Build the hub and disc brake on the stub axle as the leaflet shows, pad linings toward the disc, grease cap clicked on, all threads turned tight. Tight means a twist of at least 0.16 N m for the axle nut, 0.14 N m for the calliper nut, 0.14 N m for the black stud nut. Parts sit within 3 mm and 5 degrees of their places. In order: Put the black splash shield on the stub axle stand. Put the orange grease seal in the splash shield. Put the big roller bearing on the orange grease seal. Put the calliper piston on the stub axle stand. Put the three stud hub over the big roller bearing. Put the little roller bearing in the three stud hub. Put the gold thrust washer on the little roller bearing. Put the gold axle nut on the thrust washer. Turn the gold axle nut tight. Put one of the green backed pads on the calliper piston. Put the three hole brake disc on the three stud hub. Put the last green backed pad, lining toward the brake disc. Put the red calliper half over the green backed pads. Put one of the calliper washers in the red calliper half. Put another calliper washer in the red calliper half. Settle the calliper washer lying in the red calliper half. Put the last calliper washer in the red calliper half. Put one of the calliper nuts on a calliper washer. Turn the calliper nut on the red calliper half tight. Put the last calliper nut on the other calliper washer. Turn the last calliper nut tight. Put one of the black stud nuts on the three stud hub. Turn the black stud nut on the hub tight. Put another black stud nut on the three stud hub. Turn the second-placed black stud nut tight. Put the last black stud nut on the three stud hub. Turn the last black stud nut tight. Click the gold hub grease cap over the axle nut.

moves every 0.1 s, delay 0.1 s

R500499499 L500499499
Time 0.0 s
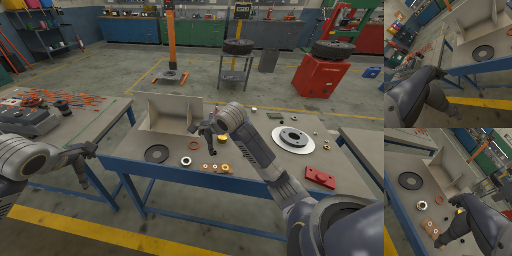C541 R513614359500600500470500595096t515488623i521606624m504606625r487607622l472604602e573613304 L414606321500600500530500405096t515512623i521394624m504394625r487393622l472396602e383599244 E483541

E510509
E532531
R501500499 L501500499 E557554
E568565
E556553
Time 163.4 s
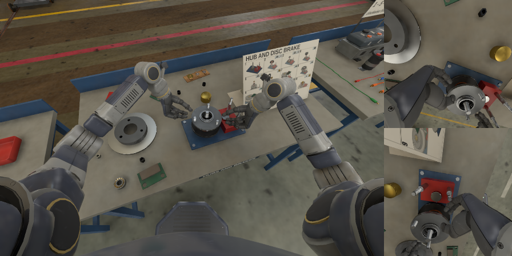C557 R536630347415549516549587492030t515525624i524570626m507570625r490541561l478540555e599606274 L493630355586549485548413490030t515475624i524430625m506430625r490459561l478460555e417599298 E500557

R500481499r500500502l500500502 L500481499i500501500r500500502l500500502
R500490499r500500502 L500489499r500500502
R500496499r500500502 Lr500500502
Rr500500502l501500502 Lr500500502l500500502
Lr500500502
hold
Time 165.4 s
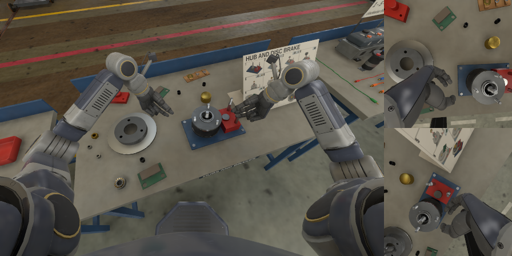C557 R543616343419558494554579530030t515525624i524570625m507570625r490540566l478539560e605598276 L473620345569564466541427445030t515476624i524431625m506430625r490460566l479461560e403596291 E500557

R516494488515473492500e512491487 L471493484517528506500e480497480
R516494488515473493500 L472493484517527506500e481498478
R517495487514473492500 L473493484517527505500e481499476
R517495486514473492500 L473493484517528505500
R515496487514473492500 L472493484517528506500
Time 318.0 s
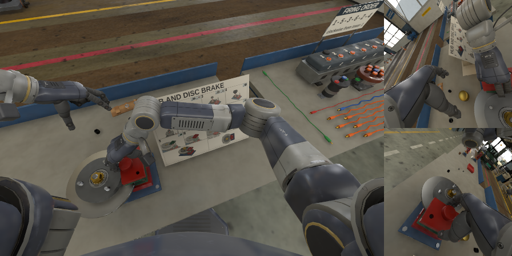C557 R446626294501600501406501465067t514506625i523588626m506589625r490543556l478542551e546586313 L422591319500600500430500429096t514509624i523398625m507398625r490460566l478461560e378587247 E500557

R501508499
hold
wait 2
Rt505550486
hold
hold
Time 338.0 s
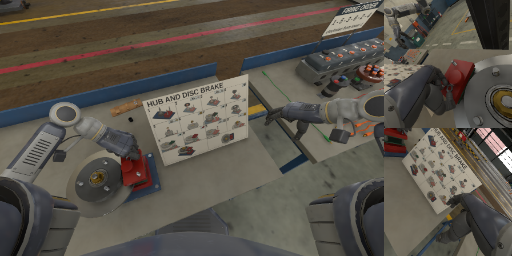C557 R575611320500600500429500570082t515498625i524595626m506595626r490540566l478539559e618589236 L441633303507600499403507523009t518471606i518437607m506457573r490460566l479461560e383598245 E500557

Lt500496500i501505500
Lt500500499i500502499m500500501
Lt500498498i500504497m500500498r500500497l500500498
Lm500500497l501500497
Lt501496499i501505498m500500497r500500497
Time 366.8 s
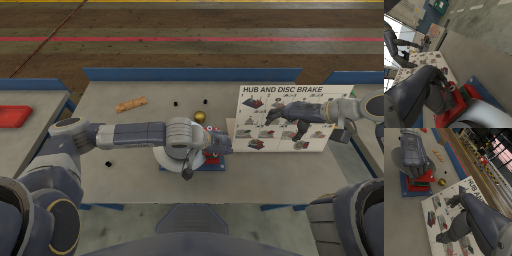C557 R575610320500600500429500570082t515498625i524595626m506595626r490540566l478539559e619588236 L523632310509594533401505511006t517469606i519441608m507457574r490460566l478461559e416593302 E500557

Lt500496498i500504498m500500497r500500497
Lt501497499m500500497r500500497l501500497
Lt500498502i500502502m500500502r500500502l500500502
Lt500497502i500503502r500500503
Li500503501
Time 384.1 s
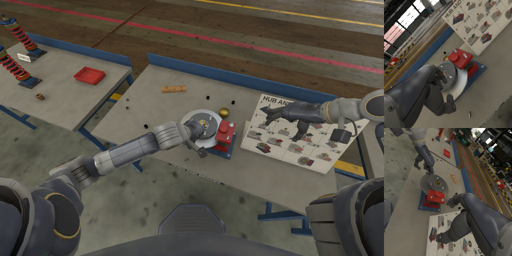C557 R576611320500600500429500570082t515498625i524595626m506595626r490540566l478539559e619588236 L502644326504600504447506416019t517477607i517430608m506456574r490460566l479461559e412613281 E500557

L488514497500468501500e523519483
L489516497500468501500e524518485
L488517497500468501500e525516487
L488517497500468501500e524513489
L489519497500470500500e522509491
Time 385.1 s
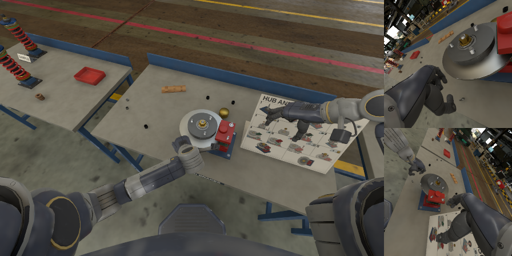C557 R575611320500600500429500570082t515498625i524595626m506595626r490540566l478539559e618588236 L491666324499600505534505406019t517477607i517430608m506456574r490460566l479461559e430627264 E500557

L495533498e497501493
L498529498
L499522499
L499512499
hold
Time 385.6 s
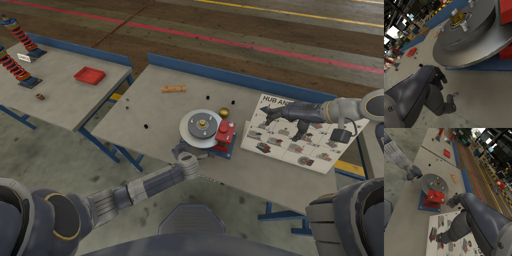C557 R576611320500600500429500570082t515498625i524595626m506595626r490540566l478539559e619588236 L489681323498600505534505406019t517477607i517430608m506456574r490460566l479461559e429628260 E500557

hold
hold
L500505498
L501511497501500501500
L500512498
L499508501
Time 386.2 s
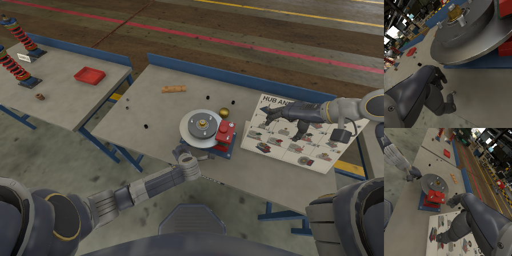C557 R576610320500600500429500570082t515498625i524595626m506595626r490540566l478539559e619588236 L490684323498600505534505406019t517477607i517430608m506456574r490460566l479461559e429628259 E500557

L497504503
L497500504
L497496503
L499493501
L500491497
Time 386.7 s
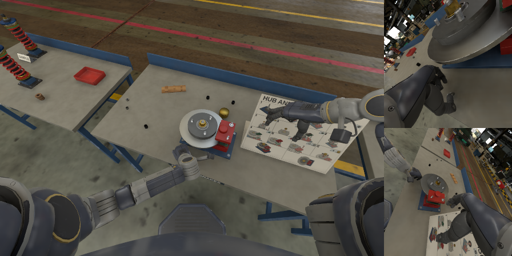C557 R575610320500600500429500570082t515498625i524595626m506595626r490540566l478539559e619588236 L489686325498600505534506406019t517477607i517430608m506456574r490460566l479461559e430628260 E500557

L501490493
L501494494
L500498497
hold
hold
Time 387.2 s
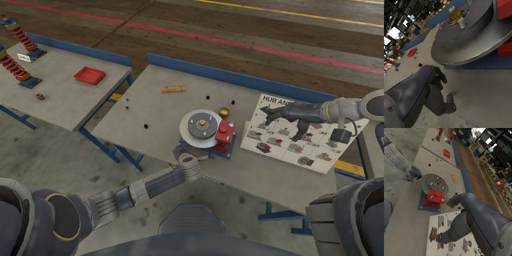C557 R575610320500600500429500570082t515498625i524595626m506595626r490540566l478539559e619588236 L490683323498600505534506406019t517477607i517430608m506456574r490460566l479461559e429628259 E500557

L499503499
L499508498
L499510498
L499510499
L499506500e500499503
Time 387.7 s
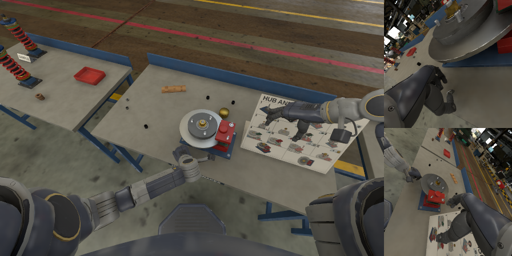C557 R576610320500600500429500570082t515498625i524595626m506595626r490540566l478539559e619588236 L489686323498600505534506406019t517477607i517430608m506456574r490460566l479461559e430628258 E500557

L498502501
L497500503
L497499504
L497499505
L497499505
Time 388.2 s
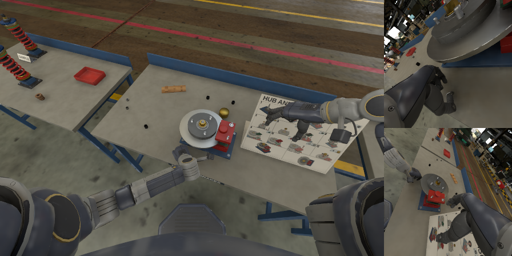C557 R576611320500600500429500570082t515498625i524595626m506595626r490540566l478539559e619588236 L489687325498600505534506406019t517477607i517430608m506456574r490460566l479461559e429628260 E500557

hold
hold
hold
hold
L498501495
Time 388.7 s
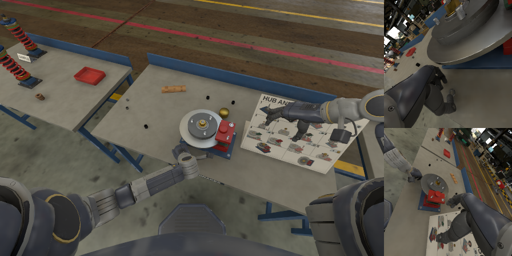C557 R576611320500600500429500570082t515498625i524595626m506595626r490540566l478539559e619588236 L488687326498600505534506406019t517477607i517430608m506456574r490460566l479461559e429628260 E500557

L498502492
L499504494
L499505497
L500505498
L500504499
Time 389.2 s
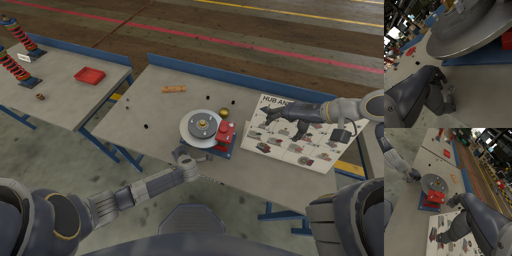C557 R576611320500600500429500570082t515498625i524595626m506595626r490540566l478539559e619588236 L488689324498600505534506406019t517477607i517430608m506456574r490460566l479461559e429628259 E500557

hold
hold
hold
L498500500t502500501
L499499499
L501499499
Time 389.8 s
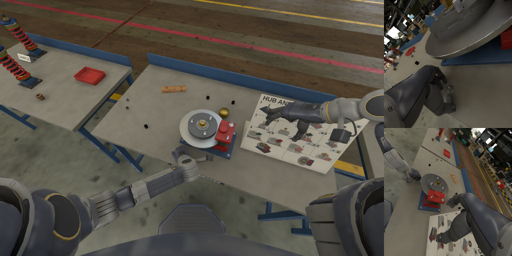C557 R576611320500600500429500570082t515498625i524595626m506595626r490540566l478539559e619588236 L488689324498600505534506406019t517477606i517430608m506456574r490460566l479461559e429628259 E500557

L503499498
L502501498
L500502499
L499502499t500501500
hold
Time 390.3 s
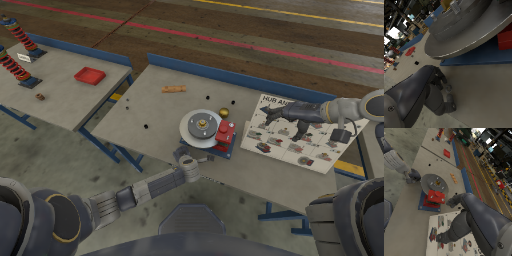C557 R576611320500600500429500570082t515498625i524595626m506595626r490540566l478539559e619588236 L489690324498600505534506406018t517476606i517430608m506456574r490460566l479461559e430629259 E500557

hold
Lt500496501i500505500
hold
Li501505500
Li501505500
Lt501498501i501505500
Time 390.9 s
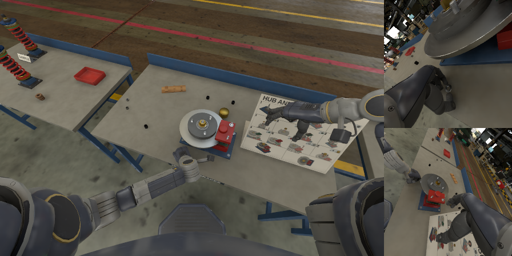C557 R575611320500600500429500570082t515498625i524595626m506595626r490540566l478539559e618588236 L489690324498600505534506406012t517473606i518435608m507456574r490460566l479461559e430629259 E500557

Lt501498501i501505500
Lt500497501i500505500
Lt500496501i500505500
Lt500499500i500502499
Lt501497498i501504497m500500498r500499498l500500498
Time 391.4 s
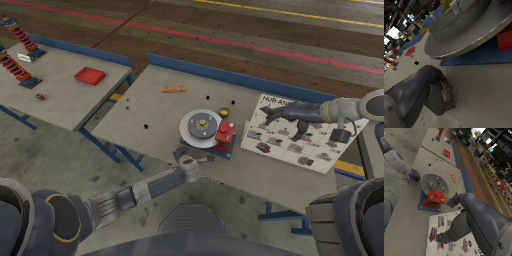C557 R575611320500600500429500570082t515498625i524595626m506595626r490540566l478539559e618588236 L490689324498600505534506406008t517471607i518440609m507456574r490460566l479461559e430629259 E500557

Lm500500497r500500497
Lm500500497r500500497l501500497
Lm500500497r500500497
Lm500500497r500500497l501499498
Lm500500497r500500497l500500498
L498499500
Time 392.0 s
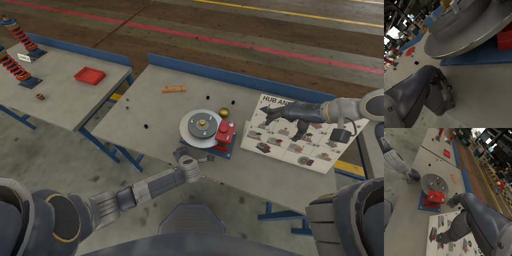C557 R576611320500600500429500570082t515498625i524595626m506595626r490540566l478539559e619588236 L489690324498600505534506406007t518470606i518439608m507456569r490460562l479461556e430629259 E500557

L498496500m500500497r500499498l500500498
L499493500
L499490499
L499486499t499498499m500499499r499499498l500499499
L499481499t499500499i500504498r499499499
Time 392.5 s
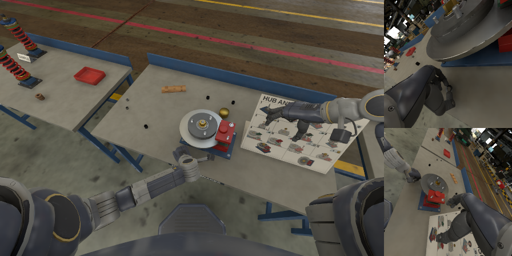C557 R576611320500600500429500570082t515498625i524595626m506595626r490540566l478539559e619588236 L489687324498600505534506406007t518470606i518439608m507456565r490459559l479460553e430628258 E500557

L499472499m500500501r500499500l500499500e497499504
L499461499m500501502r500500502l500500501e498498506
L501453500m500501502l500500502e502498509
L505449500m500500502e506497517
L511452502500503500500e508495526
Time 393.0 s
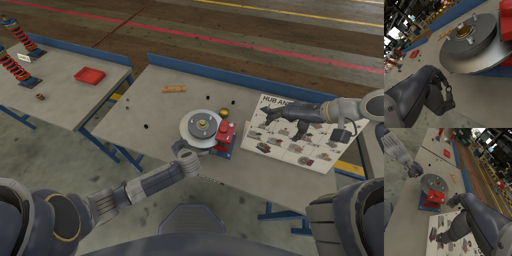C557 R576611320500600500429500570082t515498625i524595626m506595626r490540566l478539559e619588236 L490670324498600506534506406008t517471606i518440608m507456566r490458559l478460554e429628261 E500557

L518460504500508500500t500498499e508492531
L521470504500516500500m500500499l501500499e502490527
L520480504500525500500i501504498r500500499e493491518
L518487504500531500500t499498498e486492511
L517491504500533499500m500500499e483491511
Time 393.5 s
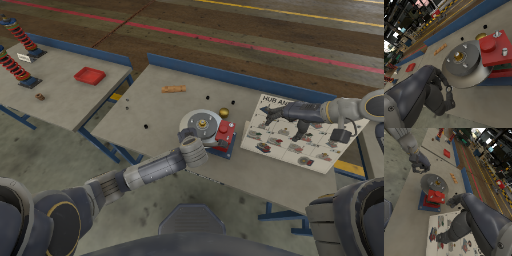C557 R575611320500600500429500570082t515498625i524595626m506595626r490540566l478539559e618588236 L499650326499600506511506401008t518471607i518440608m507456567r490458560l479459554e430624274 E500557

L517493504500532499500t499497498m500500499r500499499e483488513
L518495504500532500500m500500498l500499499
L519497504500532500500r500499499
L520497505500532499500r500500499
L520497505499532499500
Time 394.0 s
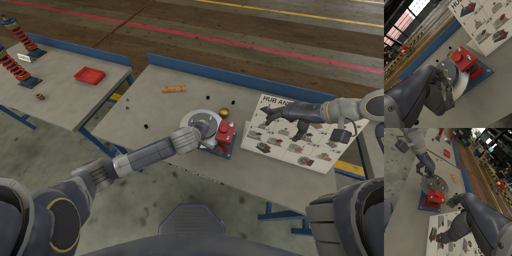C557 R576611320500600500429500570082t515498625i524595626m506595626r490540566l478539559e619588236 L510647329501600505452505412007t517470607i518439608m507456565r490458558l478459553e423617282 E500557

L519498505499533499500e493474530
L521499506500533499500e499471532
L525499506500532500500
L527498507500532500500
L527499507500532499500
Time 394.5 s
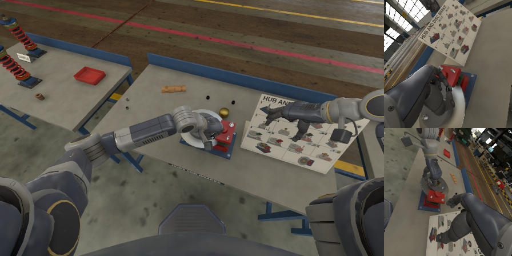C557 R576610320500600500429500570082t515498625i524595626m506595626r490540566l478539559e619588236 L522646332503600502411504455007t517470607i518439608m507456565r490458558l478459553e422603298 E500557

L526500507500532499500
L523502506500532499500
L520503505500531499500
L517505503500529499500
L513508501500522499500
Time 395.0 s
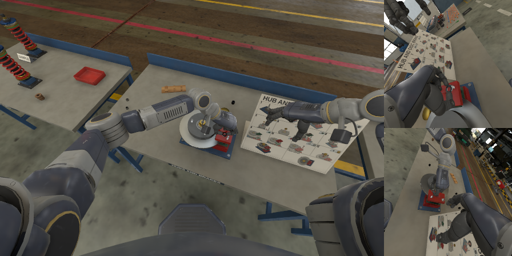C557 R575610319500600500429500570082t515498625i524595626m506595626r490540566l478539559e618588235 L536647336504600500401504513007t517470607i518439608m507456565r490458558l478459553e439595308 E500557

L509513501500512499500
L504512500
L500506499501501500500
hold
hold
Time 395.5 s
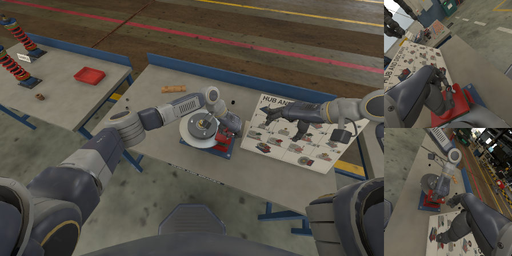C557 R575610319500600500429500570082t515498625i524595626m506595626r490540566l478539559e618588235 L540652337505600498406505534007t517470607i518439608m507456565r490458558l478459553e449594309 E500557

hold
L500500500
L501501501
L500502500
L499503499
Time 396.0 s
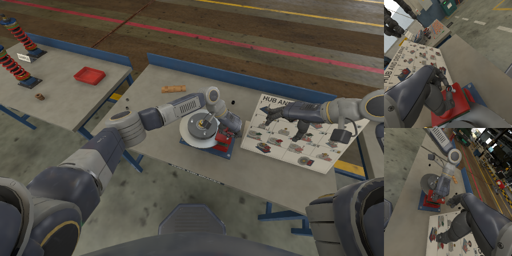C557 R575610319500600500429500570082t515498625i524595626m506595626r490540566l478539559e618588235 L541652337505600499406505534007t517470607i518439608m507456565r490458558l478459553e450594309 E500557

hold
hold
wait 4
L499500498
hold
L500499498
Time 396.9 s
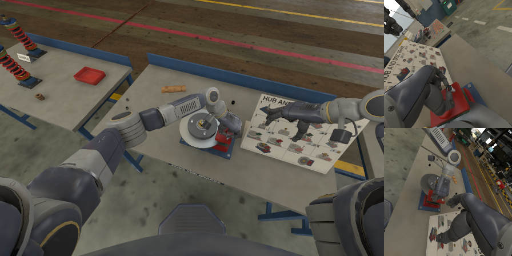C557 R575610319500600500429500570082t515498625i524595626m506595626r490540566l478539559e618588235 L541653337505600499406505534007t517470607i518439608m507456565r490458558l478459553e450594309 E500557

hold
hold
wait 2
L498499498
hold
L498500498
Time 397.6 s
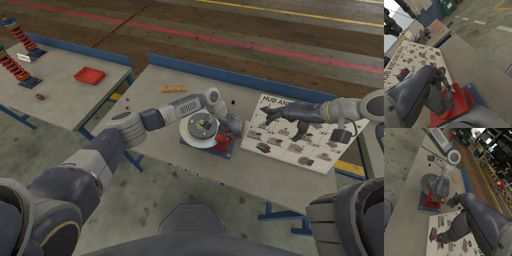C557 R575610319500600500429500570082t515498625i524595626m506595626r490540566l478539559e618588235 L541653337505600499406505534007t517470607i518439608m507456565r490458558l478459553e450594309 E500557

hold
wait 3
L499500499
L498502499
hold
hold
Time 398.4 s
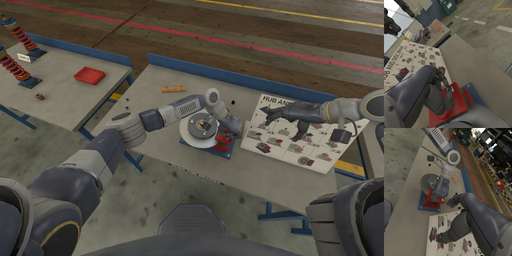C557 R575610319500600500429500570082t515498625i524595626m506595626r490540566l478539559e618588235 L540654337505600499406505534007t517470607i518439608m507456565r490458558l478459553e450595308 E500557

L499499499
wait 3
L499500499
L500501499
L500502499
L499501499
hold
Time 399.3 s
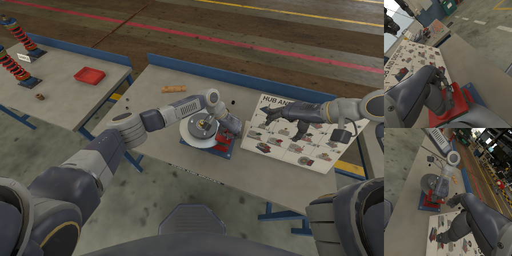C557 R575610319500600500429500570082t515498625i524595626m506595626r490540566l478539559e618588235 L541655337505600499406505534007t517470607i518439608m507456565r490458558l478459553e451595308 E500557

hold
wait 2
L499502499
L499505499
L499506498
L498505498
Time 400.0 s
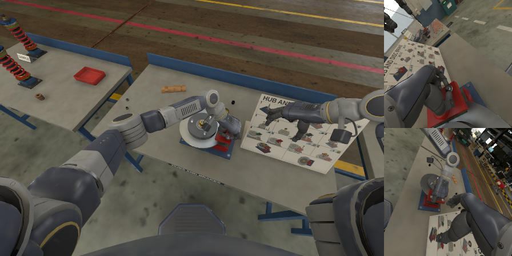C557 R575610319500600500429500570082t515498625i524595626m506595626r490540566l478539559e618588235 L541656337505600499406505534007t517470607i518439608m507456565r490458558l478459553e451596308 E500557

L498503499e501498501
hold
L499499499500500500500
hold
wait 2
Lt500499499i500502499
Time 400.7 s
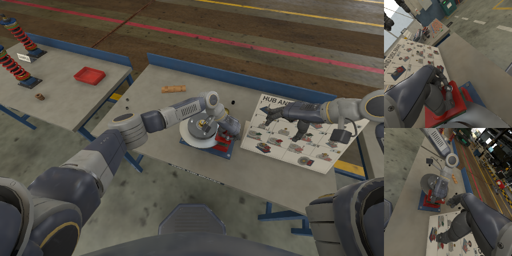C557 R575611319500600500429500570082t515498625i524595626m506595626r490540566l478539559e618588235 L541658337505600498406505534007t517470607i518439608m507456565r490458558l478459553e451595308 E500557

L499498499t500501500i500501500
Lt500502500i500498500
L499497499t500503500i500497500
L499492499t499506500i499492500m500500502r500501502l500501501
L499486499t500504500m500501505r500501505l500502504
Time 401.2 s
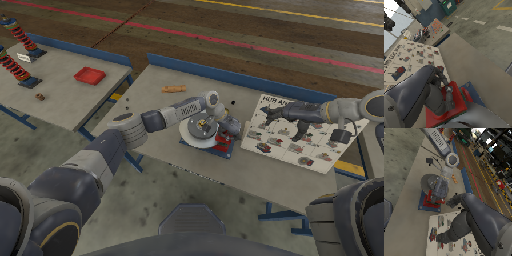C557 R575611319500600500429500570082t515498625i524595626m506595626r490540566l478539559e618588235 L541657337505600498406505534011t517472607i518436608m507456565r490458558l478459553e451595308 E500557

L499483499m500500506l500501503
L499483499m500500506r500501505l500500503
L499489499m500500505l500500502
L499495499i500500499r500500502
Lr500500501l500500502
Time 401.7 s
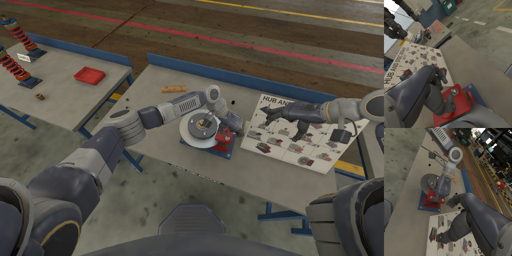C557 R575611319500600500429500570082t515498625i524595626m506595626r490540566l478539559e618588235 L541650337505600499406505534017t517476607i517431608m507457573r490460565l478460557e450593309 E500557

Lr500500501
Ll501500501
Ll501501501 B505503503
B513507509
B522513516
L496501503 B530518522
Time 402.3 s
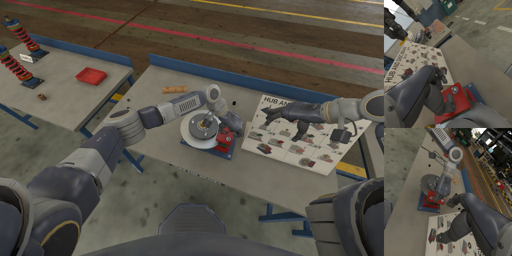C557 R575610320500600501429499570082t515498625i524595626m506595626r490540566l478539559e617588237 L540650338504600499406504534017t517476607i517431607m507457574r490460566l479461559e449593311 E500557

B538523526
B544526531
B549529535
B552531537
B553533538
